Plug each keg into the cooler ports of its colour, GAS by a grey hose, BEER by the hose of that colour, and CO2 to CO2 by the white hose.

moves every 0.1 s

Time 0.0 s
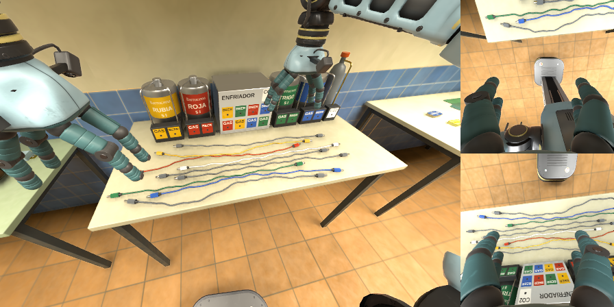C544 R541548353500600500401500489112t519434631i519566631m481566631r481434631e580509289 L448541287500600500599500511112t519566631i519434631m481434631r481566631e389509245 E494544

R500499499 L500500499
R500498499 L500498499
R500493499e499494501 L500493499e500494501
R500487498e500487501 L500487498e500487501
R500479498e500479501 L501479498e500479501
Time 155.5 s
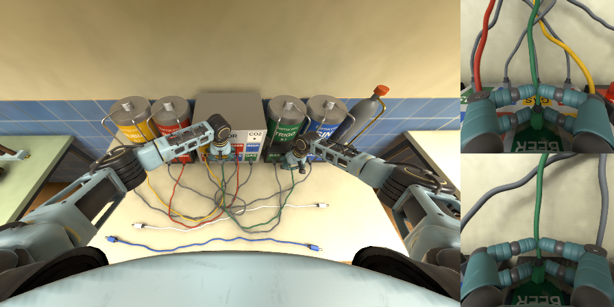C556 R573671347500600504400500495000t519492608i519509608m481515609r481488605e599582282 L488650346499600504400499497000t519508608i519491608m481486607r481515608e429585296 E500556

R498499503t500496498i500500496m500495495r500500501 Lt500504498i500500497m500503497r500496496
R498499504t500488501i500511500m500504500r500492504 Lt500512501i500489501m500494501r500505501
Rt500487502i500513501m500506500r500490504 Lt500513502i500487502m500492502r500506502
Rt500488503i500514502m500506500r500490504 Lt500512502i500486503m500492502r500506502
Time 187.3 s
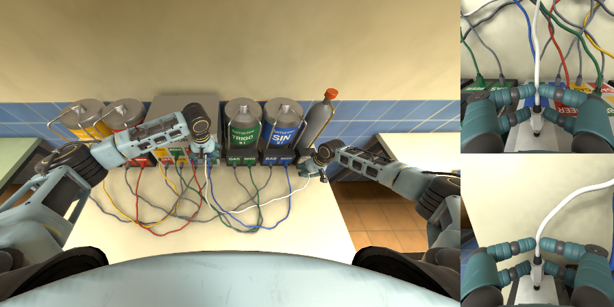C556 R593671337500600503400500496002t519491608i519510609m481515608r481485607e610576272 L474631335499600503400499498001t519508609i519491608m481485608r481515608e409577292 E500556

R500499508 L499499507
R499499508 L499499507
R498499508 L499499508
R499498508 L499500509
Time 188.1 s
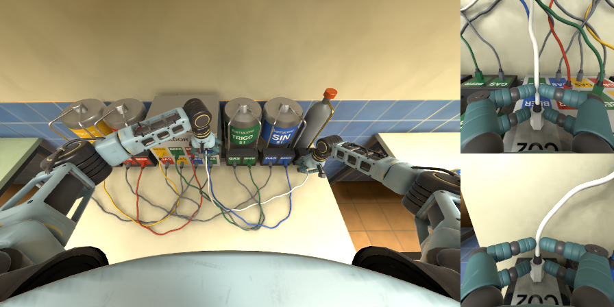C556 R593671343500600504400500496002t519491608i519510609m481515608r481485608e607578277 L474631340499600504400499498001t519508609i519491608m481485608r481515608e411577295 E500556

L499500506
hold
hold
R499499505t500510492i500485488m500486490r500514490 L499500506t500491493i500514489m500514490r500485490
R499499506t500514488i500480480m500480483r500520483 L499500507t500487488i500520481m500520483r500480483
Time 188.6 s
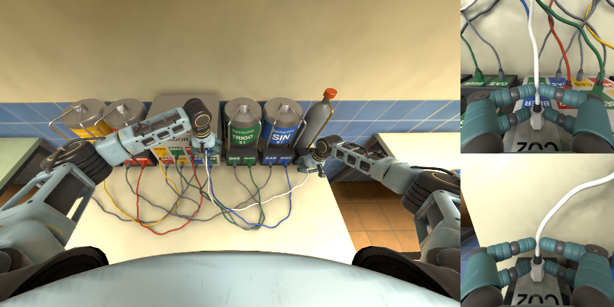C556 R593671343500600504400500496002t519491608i519510609m481515608r481485608e607578278 L474631341499600504400499498001t519508609i519491608m481485608r481515608e412577295 E500556

R499499509i500479480m500480482 L499500509t500486487m500520482r500479482
R499500511m500480482 L499500511i500520480m500520482
R499500513t500514488r500519483 L499501513
R499500514 L499501513
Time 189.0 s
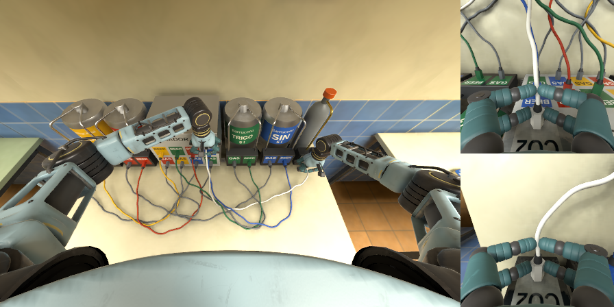C556 R593671345500600504400500496001t519492608i519509608m481515608r481486607e606578279 L474631343499600504400499498000t519508608i519492608m481486608r481515608e412577297 E500556

L499501511
hold
R499500507 L499501507
R499500503 L499501504
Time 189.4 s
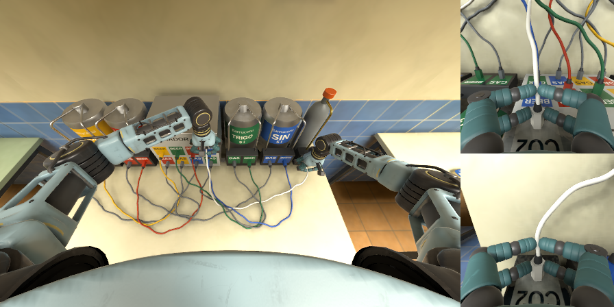C556 R593671346500600504400500496001t519492608i519509608m481515608r481486607e605579280 L474631343499600505400499498000t519508608i519492608m481486608r481515608e413577297 E500556

R499499502 L499501503
hold
hold
hold
Lt500487488i500519481m500519483
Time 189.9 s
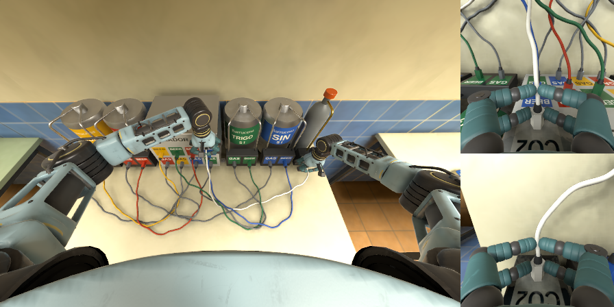C556 R593671344500600504400500496001t519492608i519509608m481515608r481486607e606578278 L474631342499600504400499498000t519508608i519492608m481486608r481515608e412577295 E500556

R499500502t500507494i500487489m500486490r500513491 L499501503t500494494i500512490m500513491r500485490
R499500503t500491503i500505501m500501501r500498502 Lt500509503i500495502m500498502r500501502
Rt500479506i500519506m500514506r500485507 Lt500521506i500480506m500485506r500514506
Rt500477506i500523506m500516506r500483507 Lt500523506i500476506m500483506r500516506
R499500501i500521505m500516506r500483506 L499501501t500518504i500478505m500482506r500517505
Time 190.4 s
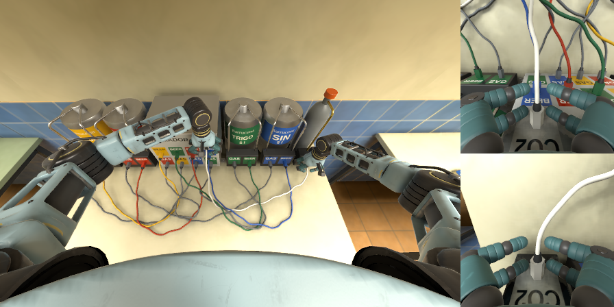C556 R593671344500600504400500496029t519476613i519521613m481524612r481477613e606578277 L474631342499600504400499498029t519524613i519479613m481477612r481523612e412577294 E500556

R499499497t500493501i500510502m500508502r500492502 L499499497t500507501i500490502m500492502r500508502
Rt500499500i500503500m500502500r500498500 Lt500501500m500498501r500502501
R499498495 L499498494
R499497496 L499498496
